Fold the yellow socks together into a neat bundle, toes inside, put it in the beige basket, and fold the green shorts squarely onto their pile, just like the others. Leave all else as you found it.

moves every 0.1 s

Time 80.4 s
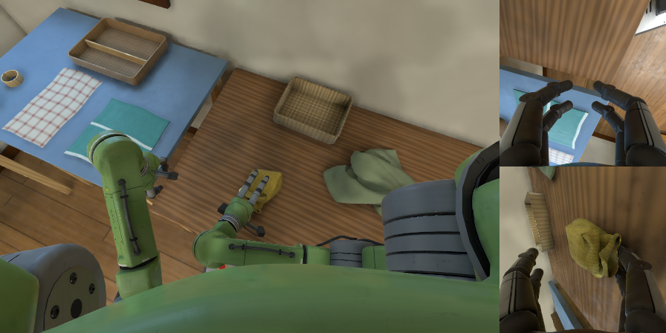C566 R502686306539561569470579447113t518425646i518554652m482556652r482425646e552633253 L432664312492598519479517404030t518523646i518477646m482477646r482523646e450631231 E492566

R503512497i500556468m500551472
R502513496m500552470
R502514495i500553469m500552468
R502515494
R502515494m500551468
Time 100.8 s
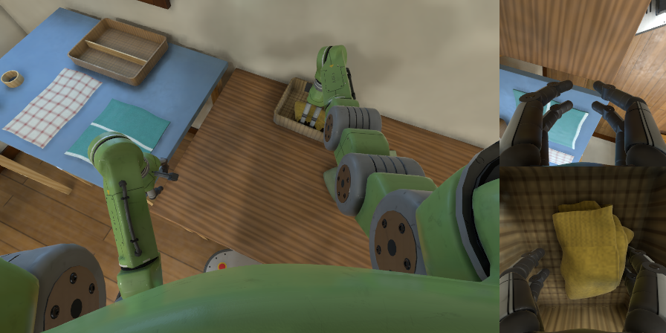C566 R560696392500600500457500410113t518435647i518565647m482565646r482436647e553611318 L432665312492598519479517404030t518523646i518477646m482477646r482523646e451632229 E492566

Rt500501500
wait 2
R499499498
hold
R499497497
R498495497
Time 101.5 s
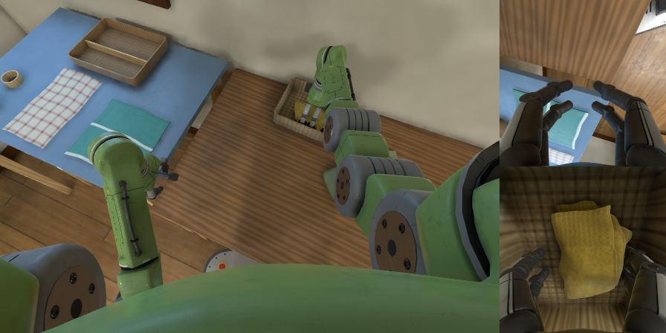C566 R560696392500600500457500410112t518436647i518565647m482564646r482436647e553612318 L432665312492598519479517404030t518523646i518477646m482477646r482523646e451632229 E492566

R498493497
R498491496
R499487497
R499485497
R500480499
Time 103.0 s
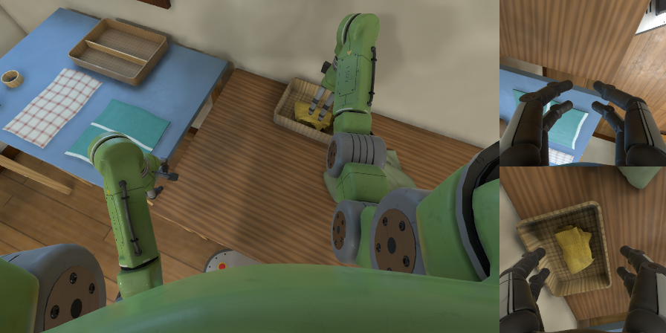C566 R563663380500600501438500422112t518436647i518564647m482564646r482436647e553614304 L432665312492598519479517404030t518523646i518477646m482477646r482523646e451632229 E492566

R514490468499519500500
R516492463499519500500
R518493460499518500500
R518496461499517500500
R516497465498515500500
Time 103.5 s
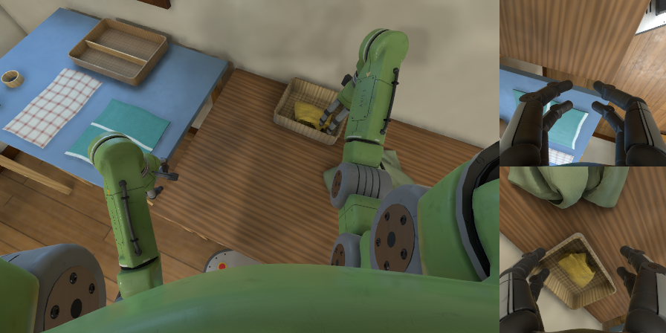C566 R572659359500600501414501449112t518436647i518564647m482564646r482436647e555619288 L432665312492598519479517404030t518523646i518477646m482477646r482523646e451632230 E492566

R513499472498511500500
R509500480499507500500
R505501489499504500500
hold
hold
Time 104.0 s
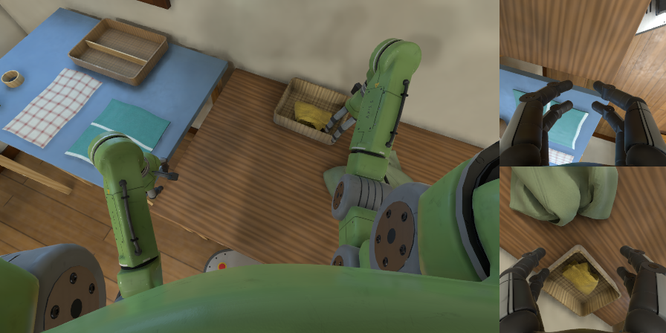C566 R576659353500600500410500457112t518436647i518564647m482564646r482436647e555619282 L432666312492598519479517404030t518523646i518477646m482477646r482523646e451632230 E492566

hold
B500499499
B498496493
B495488480
B491480466
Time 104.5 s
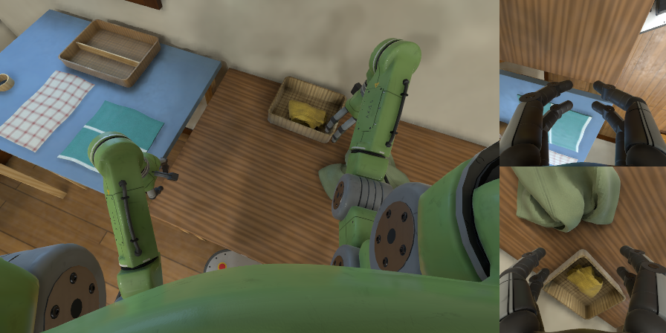C566 R577659352500600500410500457112t518436647i518564647m482564646r482436647e556619282 L433666312493598519479517404030t518523646i518477646m482477646r482523646e452632229 E492566

B487472453
B484466442
B482461433
B480458427
B479457425
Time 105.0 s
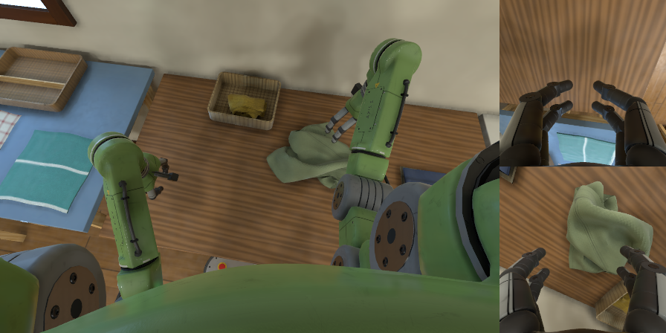C567 R576659352500600500410500457112t518436647i518564647m482564646r482436647e551619283 L432665311492598519479517404030t518523646i518477646m482477646r482523646e448632228 E492566

B478457425
B480459430
B482463435
B485468444
B488474455
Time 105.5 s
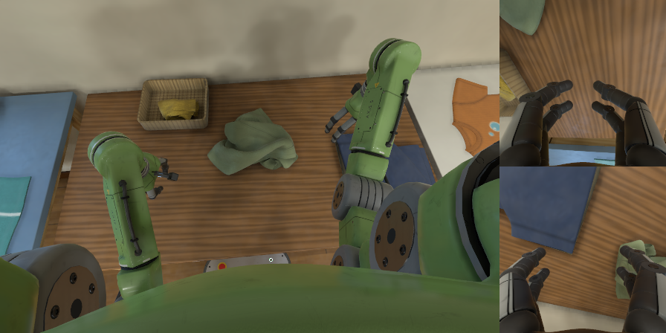C566 R575659352499600500410499457112t518436647i518564647m482564646r482436647e553619282 L431665312492598519479517404030t518523646i518477646m482477646r482523646e449632230 E492566

B492481469
B496491483
hold
hold
hold
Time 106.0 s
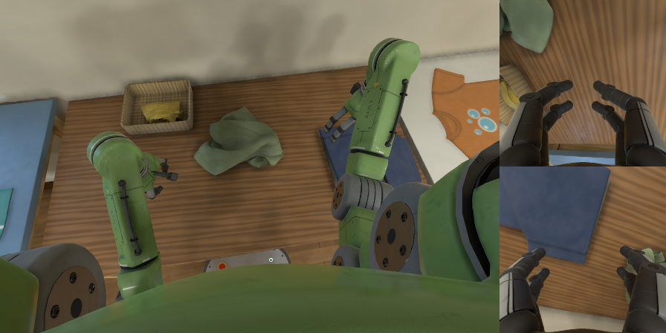C566 R575659353500600500410500457112t518436647i518564647m482564646r482436647e555619282 L432666312492598519479517404030t518523646i518477646m482477646r482523646e451633230 E492566

hold
hold
hold
hold
hold
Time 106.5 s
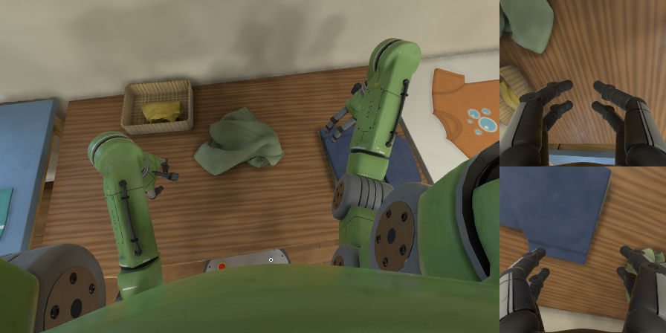C566 R575659352500600500410500457112t518436647i518564647m482564646r482436647e555619282 L432665312492598519479517404030t518523646i518477646m482477646r482523646e450632230 E492566

hold
E501499
E506492
E512484
E513482
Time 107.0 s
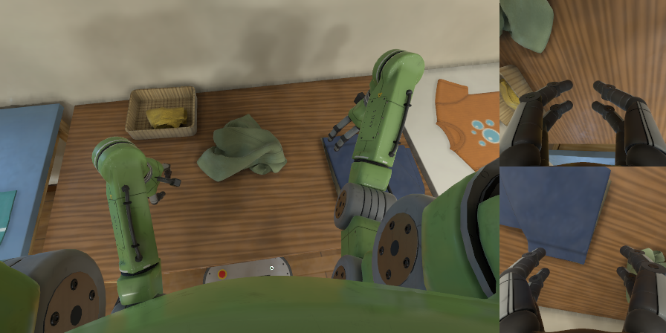C565 R578659350500600500409500459112t518436647i518564647m482564646r482436647e556620280 L433666313493598519477517404030t518523646i518477646m482477646r482523646e451633230 E493565

hold
hold
hold
hold
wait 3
L508500499502498500500t500496500i500504500m500504500r500496500
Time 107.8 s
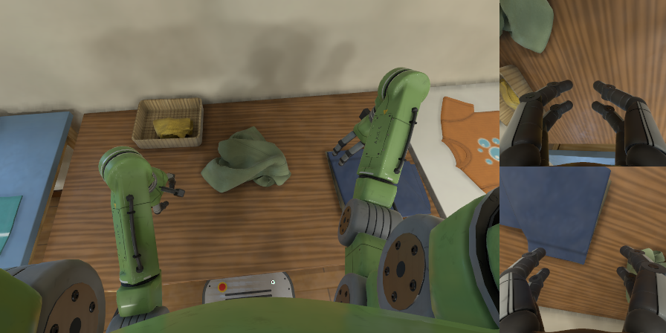C562 R582660347500600500408500462112t518436647i518564647m482564646r482436647e557620278 L436667314493598519474517405030t518523646i518477646m482477646r482523646e450634231 E495562

L517502499504496500500
L528504498507493499500t500499500i500500501m500501500r500500501
L537506498509491499500t500495498i500508498m500508498r500492498
L542508498510490499500t500499500i500501500m500501500r500499500
L543509499510490499500t500496499i500506498m500505499r500494498
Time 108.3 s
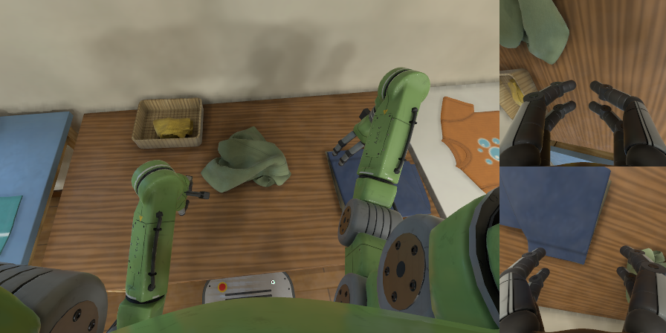C562 R582660347500600500408500462112t518436647i518564647m482564646r482436647e557621278 L452669314490595530487529405018t518517645i518483646m482483645r482517646e446634223 E495562

L542511499510489498500t500502501i500498501m500498501r500502501
L542512499511489498500r500502501
L542512500511490498500
L540513500511491498500
L539515502512492498500
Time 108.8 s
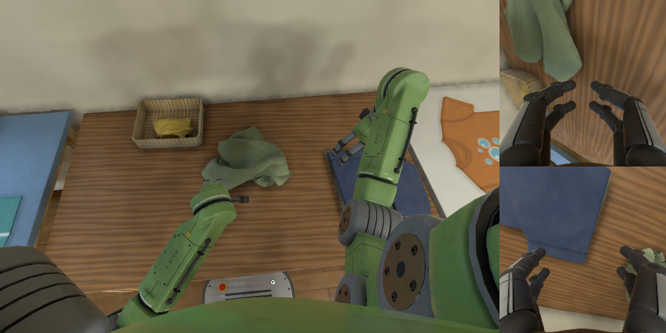C562 R582660347500600500408500462112t518436647i518564647m482564646r482436647e558620278 L472675315485589544504545411021t518519646i518482646m482481646r482518646e438636226 E495562

L539517504512492498500
L539519507512492498500
L537520509511493498500
L535521511511493498500
L533521511511493498500
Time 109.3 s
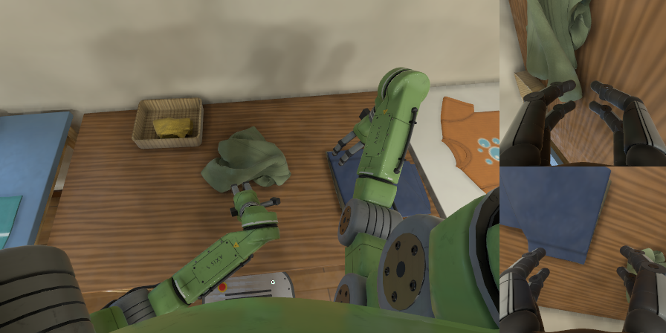C562 R582660347500600500408500462112t518436647i518564647m482564646r482436647e557621278 L494686320478576561519564426022t518519646i518482646m482481646r482519647e444640238 E495562

L526517509509495498500
L517512506506497499500
L507506503
L502502500
L499500499500500499500
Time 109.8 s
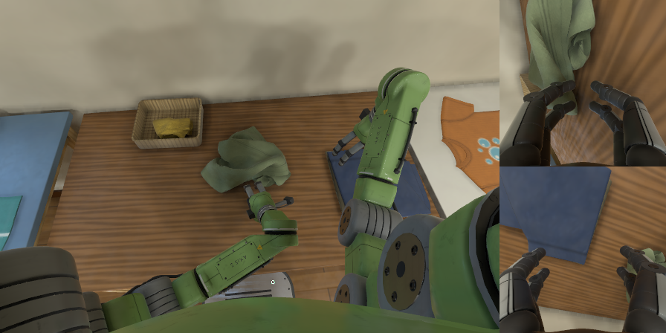C562 R581660347500600500408500462112t518436647i518564647m482564646r482436647e557620278 L502691323475571566524571433022t518519646i518482646m482481646r482519647e451641242 E495562

hold
R498499499t500502500i500498500m500497500r500502500
R494499501500498500500t500507500i500492500m500491500r500508500 L498499498
R488499503500495500500t500511500i500489500m500487500r500511500 L496498497500501500500
R479499506500491500500t500510500i500489500m500487500r500511500e494495501 L494497496500502500500e496501498
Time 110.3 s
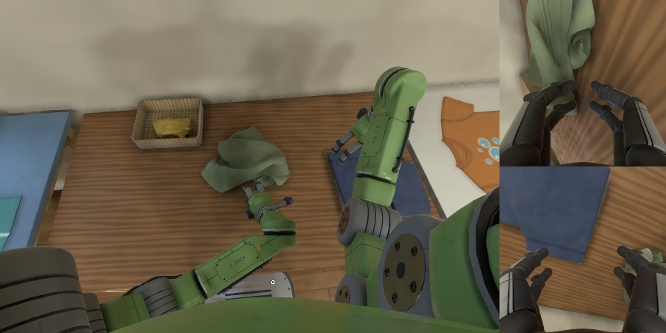C562 R579660348500600500409500459099t518443647i518558647m482556646r482442647e556620278 L502691323476571566524571433022t518519646i518482646m482481646r482519647e450641242 E495562

R471499508500489500500t500507500i500489500m500487500r500511500e492495501 L493496495500503500500e491502494
R465499509501486500500t500504500i500489500m500487500r500511500e490497503 L492495494500503500500
R462500511501485500500t500504500i500489500m500487500r500511500 L491494494500503500500
R461500512500484500500t500506500i500488500m500488500r500511500 L491494494500503500500
R461500511500484500500t500508500i500488500m500488500r500512500 L491495494500504500500
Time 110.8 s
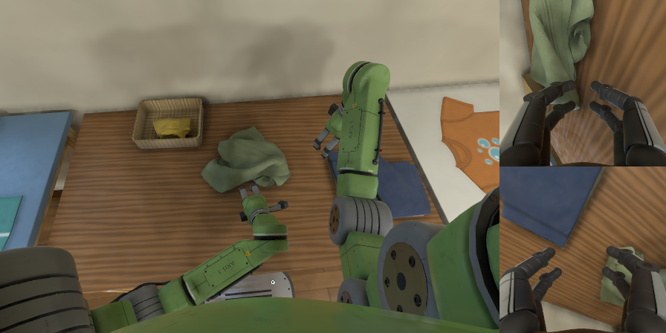C562 R561661354500600499422500437073t518452647i518542647m482537646r482458647e552619281 L498689320480571567520570432022t518519646i518482646m482481646r482519647e445641238 E495562

R461500511501484500500t500509500i500488500m500495500r500512500 L491495494501504500500
R460500512501484501500t500509500i500494500m500495500r500510500 L491496493501503500500
R460500512500485501500t500511500i500495500m500496500r500505500 L490496493500503500500
R460501511500485500500t500511500i500496500r500503500 L490496494500504500500
R460501512501484500500t500507499i500487497m500489498r500512497 L491496495500504500500
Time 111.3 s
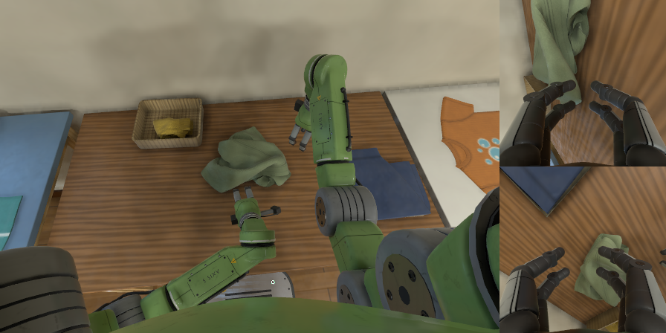C562 R542661360500600499441500419049t518466647i518531647m482529646r482470647e545618286 L494687318484571569516571431022t518519646i518482646m482481646r482519647e437640234 E495562

R460502512501484501500t500501500i500498500m500499500r500502500 L491497494500503500500
R460504511501484501500t500503499i500496499m500497499r500504499 L491497494500503500500
R460506511501484501500t500502500i500504501m500504501r500495501 L490497494501504500500
R460509512500484501500 L490497494501504500500
R460511512500484501500 L490497494500504500500
